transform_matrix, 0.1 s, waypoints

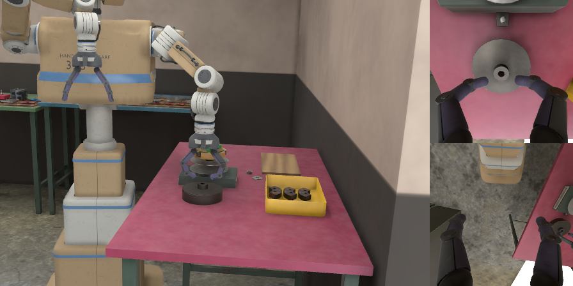R 284 7 280, 0 0 -100, 0 100 0, 126, tips 0 -74 146, 0 74 147. L 475 375 61, 0 0 -100, 14 99 0, 43, tips 0 30 130, 0 -29 131. Base. Camera 1871 270 513, -97 10 -23, 9 100 3
right matrix: -1.000 0.000 -0.001 0.284 0.000 1.000 -0.001 0.007 0.001 -0.001 -1.000 0.280; gripper: 0.126; thumb: 0.000 -0.074 0.146; index: 0.000 0.074 0.147
left matrix: -0.990 0.138 0.000 0.475 0.138 0.990 -0.003 0.375 -0.001 -0.003 -1.000 0.061; gripper: 0.043; thumb: 0.000 0.030 0.130; index: 0.000 -0.029 0.131
base: 0.000 0.000 0.000

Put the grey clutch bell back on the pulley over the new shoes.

left matrix: -0.990 0.138 0.004 0.475 0.138 0.990 -0.004 0.376 -0.005 -0.003 -1.000 0.061; thumb: 0.000 0.031 0.130; index: 0.000 -0.030 0.131
base: -0.001 0.000 -0.001
